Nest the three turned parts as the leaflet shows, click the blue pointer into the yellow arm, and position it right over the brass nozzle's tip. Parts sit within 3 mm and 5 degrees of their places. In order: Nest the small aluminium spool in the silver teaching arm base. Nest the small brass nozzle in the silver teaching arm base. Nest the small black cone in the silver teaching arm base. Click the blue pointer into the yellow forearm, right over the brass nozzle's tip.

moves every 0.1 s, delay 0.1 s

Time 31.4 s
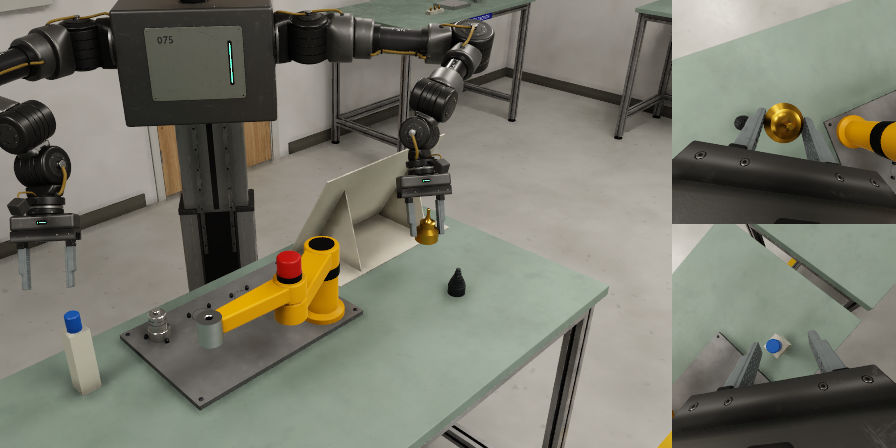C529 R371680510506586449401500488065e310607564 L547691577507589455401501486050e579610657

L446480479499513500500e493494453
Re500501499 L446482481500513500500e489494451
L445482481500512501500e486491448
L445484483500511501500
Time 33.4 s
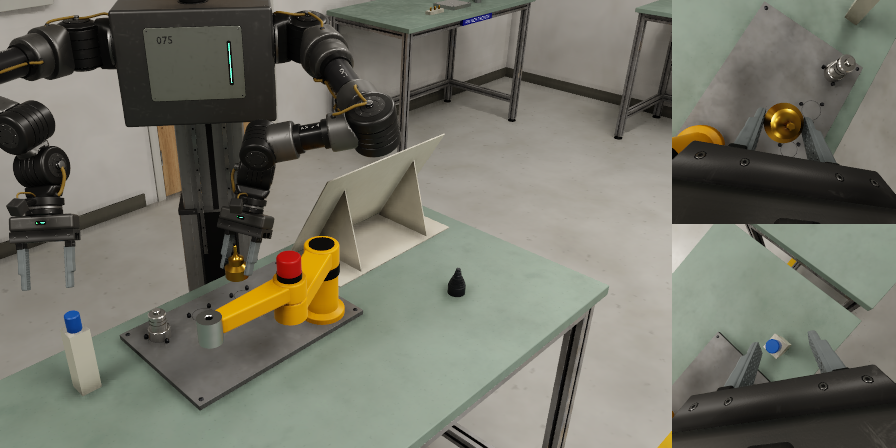C529 R371680510506586449401500488065e311606564 L445708565479589459411500546050e519628577

L486525507
L492516505
L496507503499501500500
L499502502
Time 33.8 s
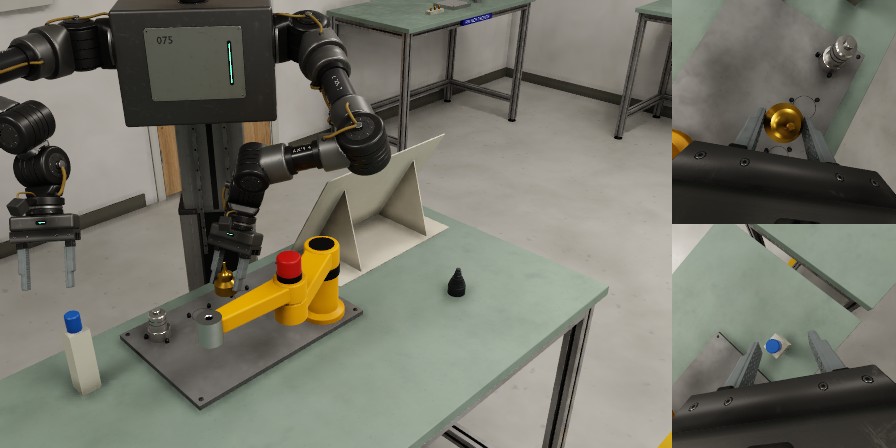C529 R371680510506586449401500488065e311606564 L439718567477588459412500548050e515638579

L500499501500500500500
hold
hold
hold
L497501500
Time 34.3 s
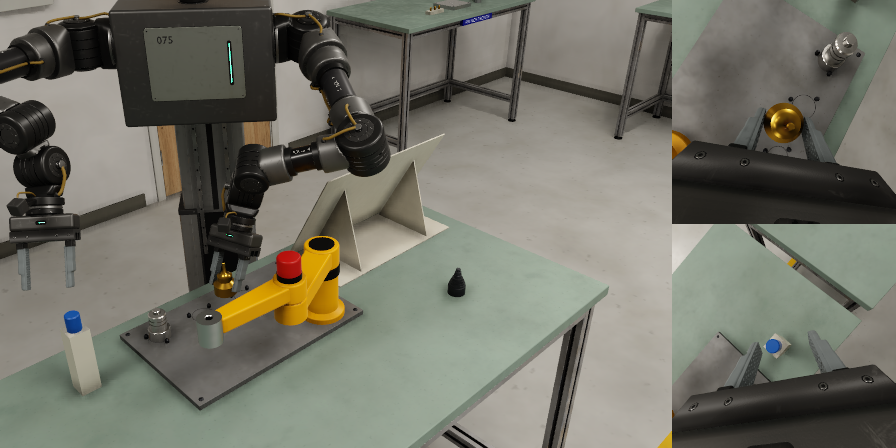C529 R371680510506586449401500488065e311606564 L439718567477588459413500549050e514639579

L492504499
L485509498
L480512497
L477515497499500500500
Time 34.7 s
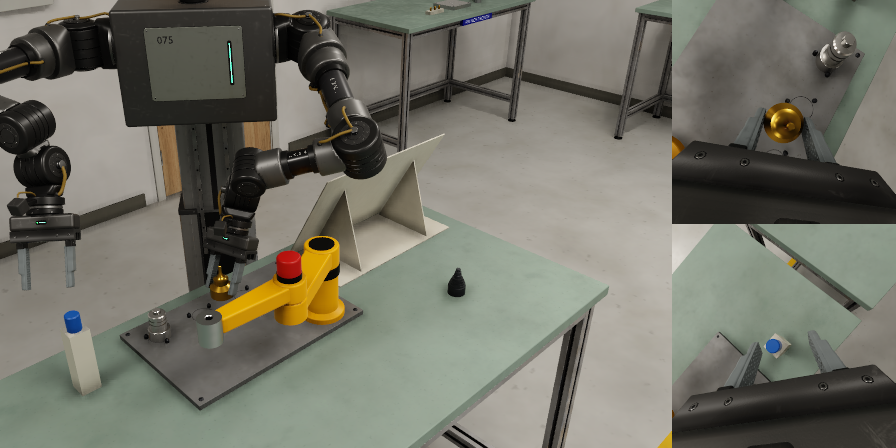C529 R371680510506586449401500488065e311606564 L436721566477588459413500549050e511641579

L477515497
L482513498
L489511498
L495510500
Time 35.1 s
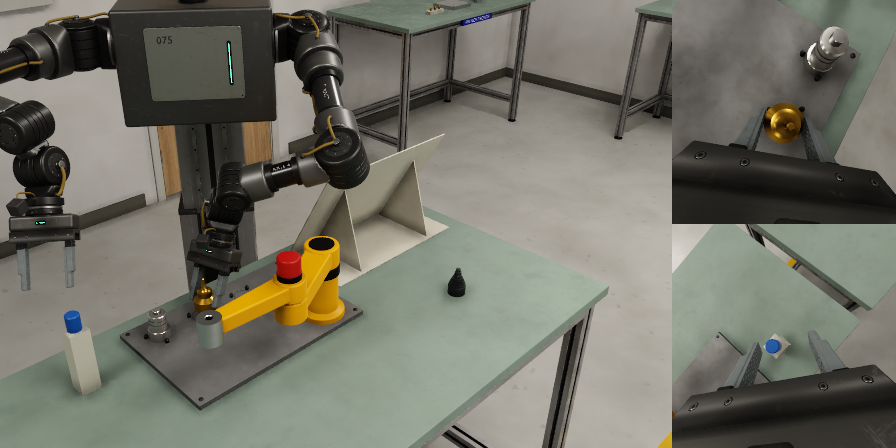C529 R370680510506586449401500488065e311606564 L427728565477588459413500549050e503647579

L500509501
L501505501
L500504500500500500520
hold
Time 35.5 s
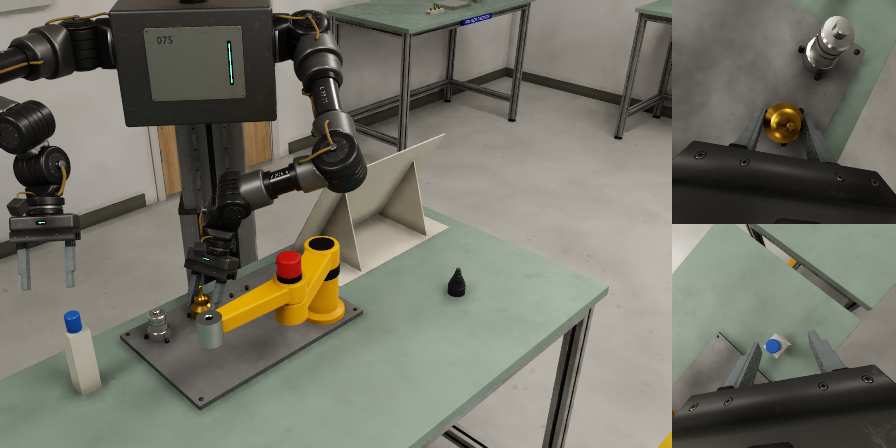C529 R371680510506586449401500488065e311605564 L426732564477588459413500549050e502650580

hold
hold
hold
hold
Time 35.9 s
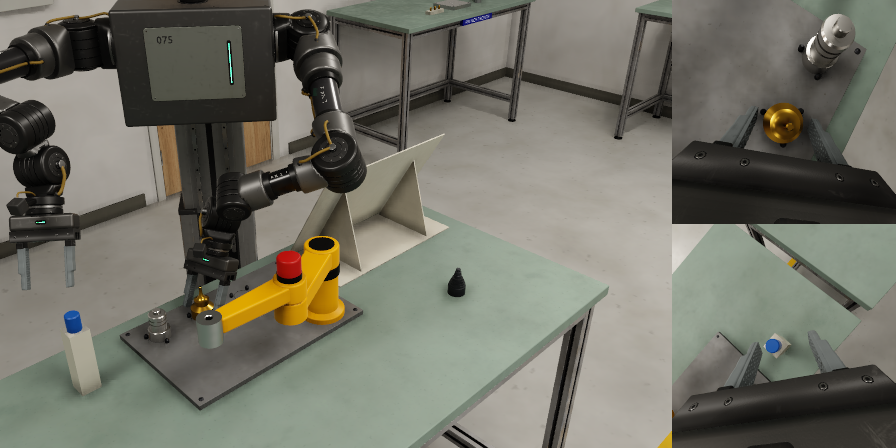C529 R371680510506586449401500488065e311606564 L425732564477588459413500549070e502650580

hold
hold
L501500501
L501500501
hold
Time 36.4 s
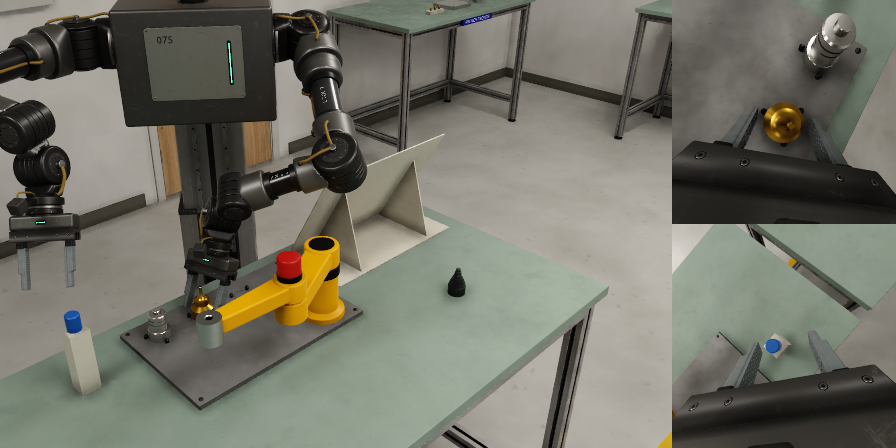C529 R371680510506586449401500488065e311606564 L426732564477588459413500549070e502650581

hold
L500494500
L500486501
L501473502
L504463503
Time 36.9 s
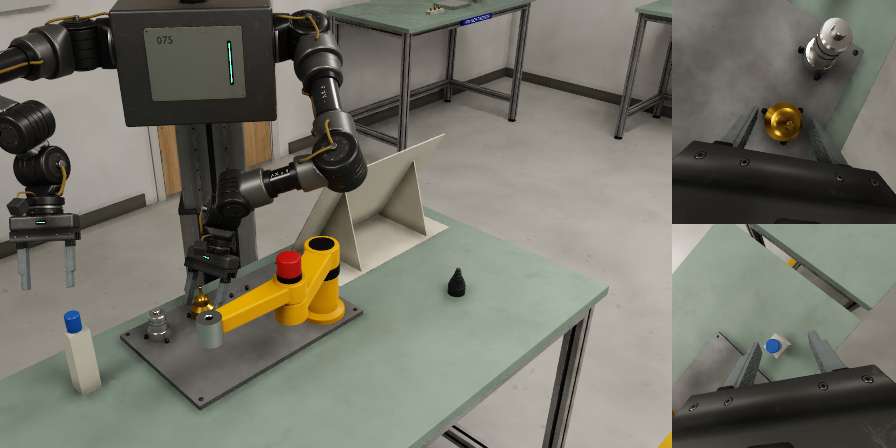C529 R371680510506586449401500488065e311606564 L426729565477588459413500549070e502647579

L510455502500499500500e499468486
L517451500499498500500e500452482
L525451495499496500500e506440482
L532454491500495500500e515434487
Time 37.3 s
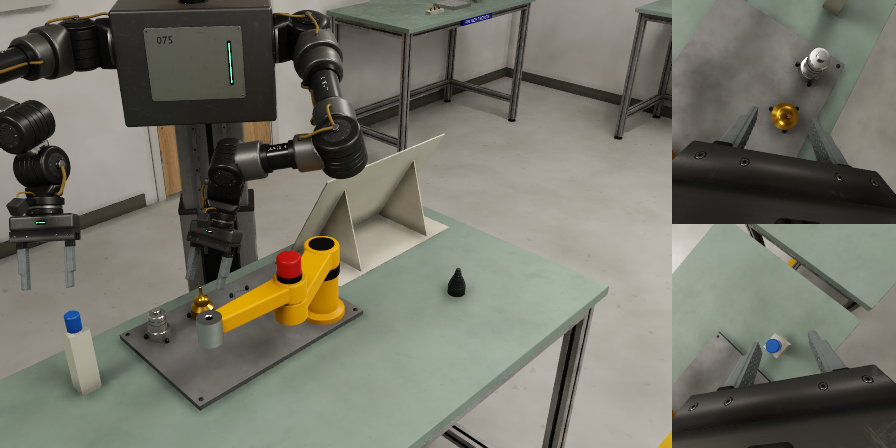C529 R371680510506586449401500488065e311606564 L429712566477588458412500548070e503636575

L539458488500494500500e527443496
L544462486500493500500e536454505
L548467486500492500500e543466512
L550471486500492500500
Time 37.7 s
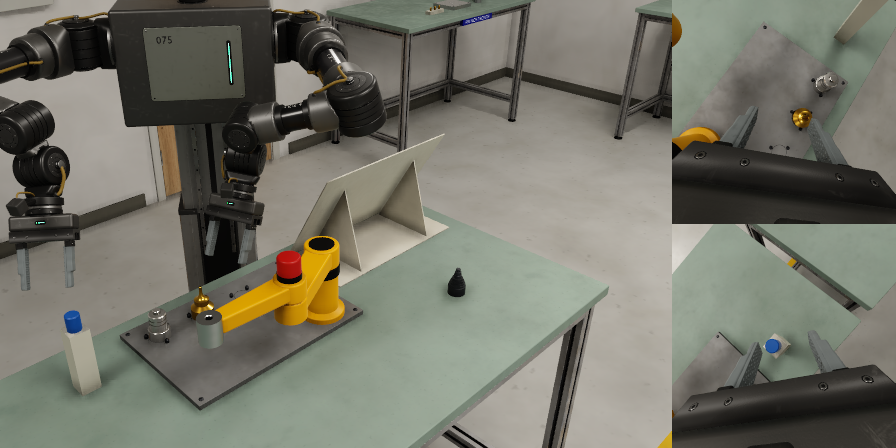C529 R370680510506586449401500488065e311605564 L447693560480587455408499539070e518610574

L553475488500492500500
L554480490500491500500
L556484492500490500500
L557488494500489500500
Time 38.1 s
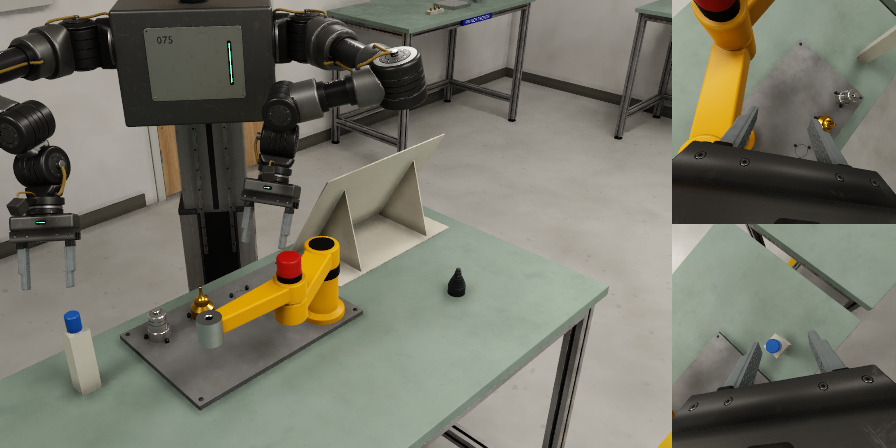C529 R371680510506586449401500488065e311606564 L469684556486587453404499527070e539603585

L558492498500489500500e544492535
L559496502500489499500
L558500505500488500500
L559504509500487500500
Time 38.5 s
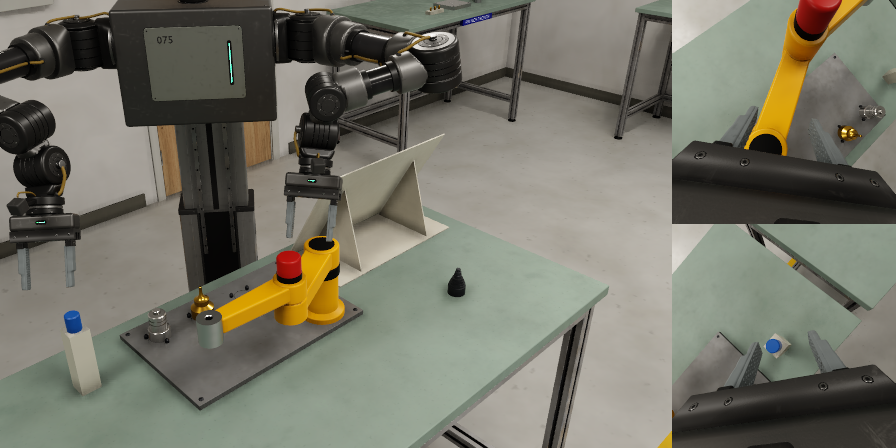C529 R371680510506586449401500488065e311605564 L493681555494587451401499512070e557602601

L558508512501486500500
L557511515501486500500
L555513518501485500500
L554516521501484499500
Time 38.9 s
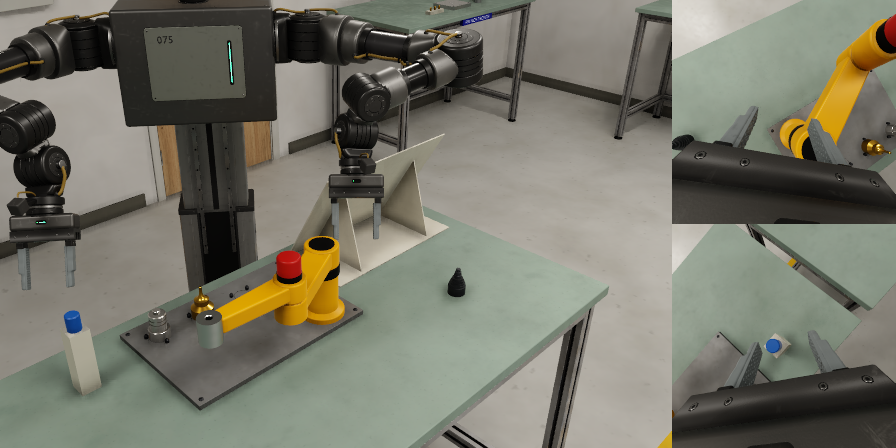C529 R371680510506586449401500488065e311606564 L516684561502588452400499492070e569606621

L552519523501484499500
L550521525501483500500
L549523527501483500500
L547524528501482500500
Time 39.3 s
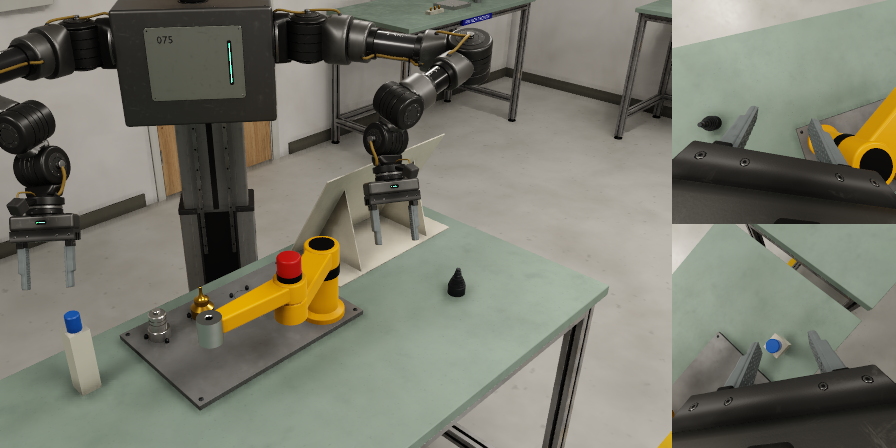C529 R371680510506586449401500488065e311606564 L535691569512588455404499472070e574609634

L546527529502481500500
L543527530502481501500
L540527530502482501500
L537527528501482500500
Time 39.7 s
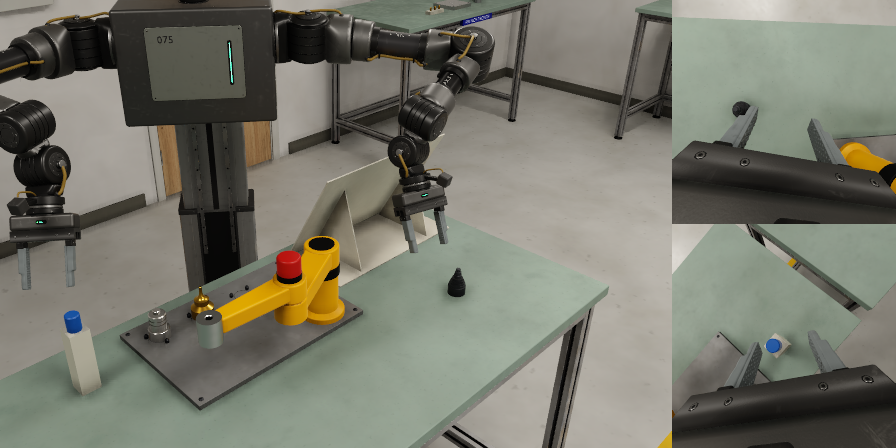C529 R371680510506586449401500488065e311605564 L554702581523590462415499448070e578612648

L530523524501484500500
L525520521501487500500
L516513514501491501500
L510508508501495500500
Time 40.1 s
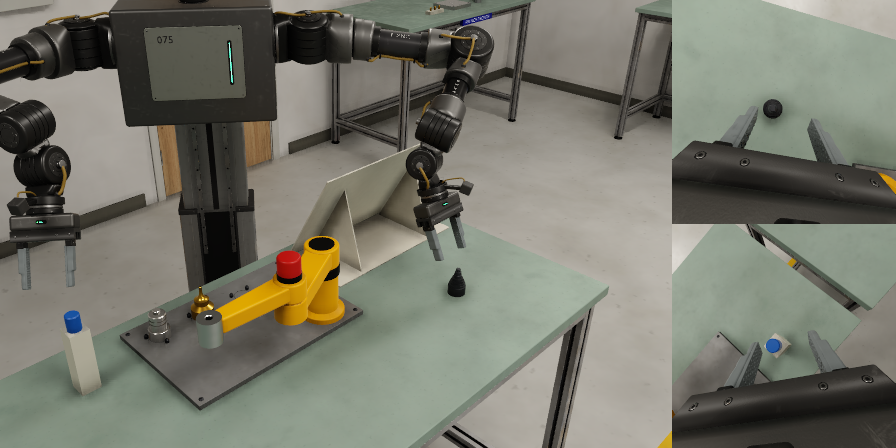C529 R371680510506586449401500488065e311605564 L568713592531590470430500429070e578614655

L504502503500498500500
hold
hold
L499500500
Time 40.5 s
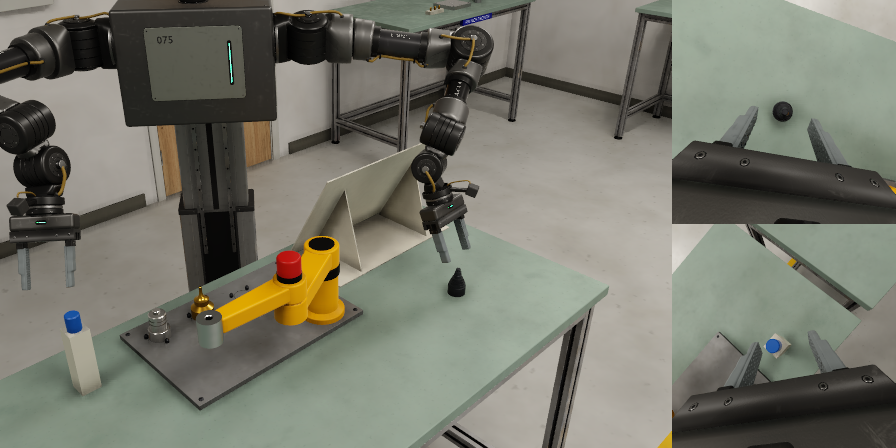C529 R371680510506586449401500488065e311605564 L570714593531591471432500427070e578614656

hold
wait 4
L499500499
hold
hold
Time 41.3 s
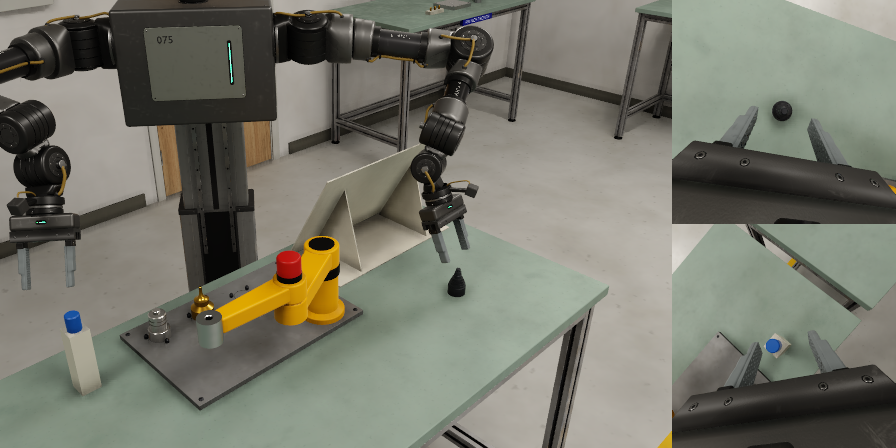C529 R371680510506586449401500488065e311605564 L569714593531591471432500427070e578614656

hold
L501507499
L503516497
L505528495500499500500e497509483
L505537494e495514478
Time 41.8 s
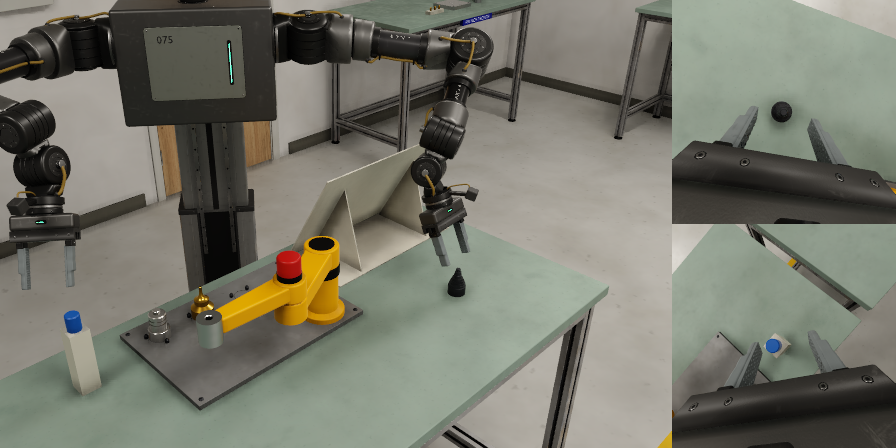C529 R371680510506586449401500488065e311605564 L570717592531591471432500427070e578615654

L504538494e495515478
L503533497
L502522498
L500513500
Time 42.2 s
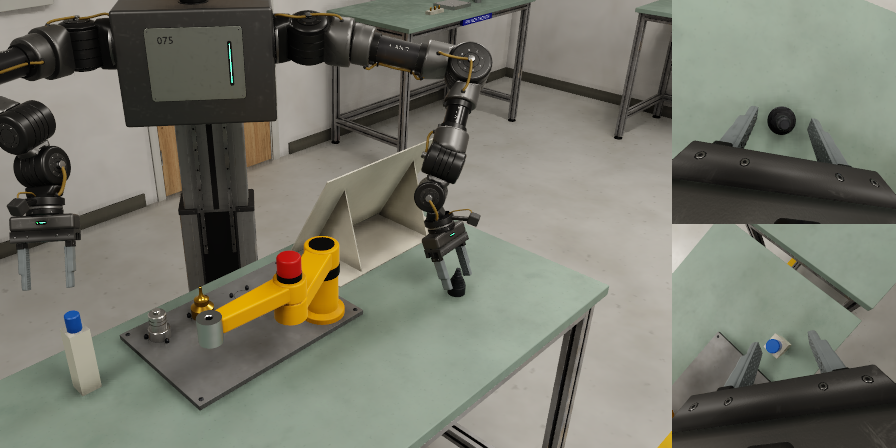C529 R371680510506586449401500488065e311606564 L572732590531591472433500426070e576621645

L499505500
hold
L500500500
hold
L500500500500500500460
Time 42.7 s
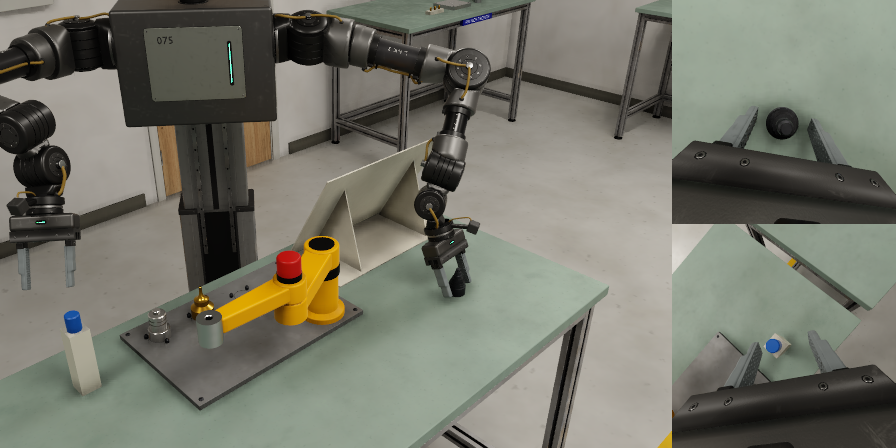C529 R371680510506586449401500488065e311606564 L572735590531591471432500426070e576623644

hold
hold
hold
hold
hold
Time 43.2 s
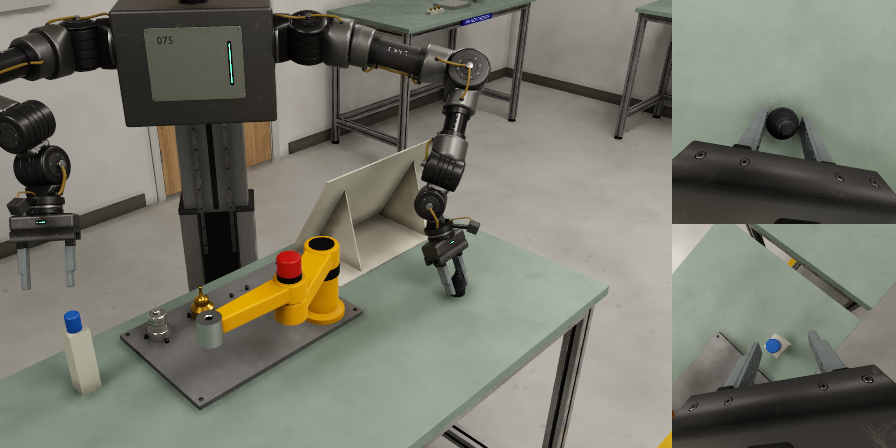C529 R371680510506586449401500488065e311606564 L572735590531591471432500426041e575623643

L500499500
L500494500
L499487499
L494475496500501500500
L487464492500502500500
